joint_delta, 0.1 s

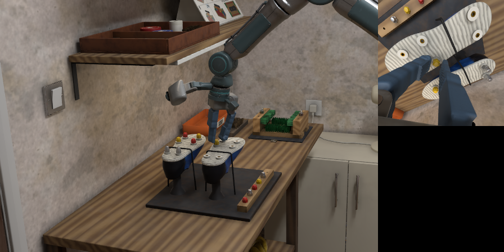R joints 14 48 85 3 38 43, 682 -156 1000, 16 0 -99, 86 50 14, 23. Torso joints 303. Camera 476 1542 1557, 16 -94 -29, -99 -15 -5

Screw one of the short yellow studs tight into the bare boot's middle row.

R501502494515519197500
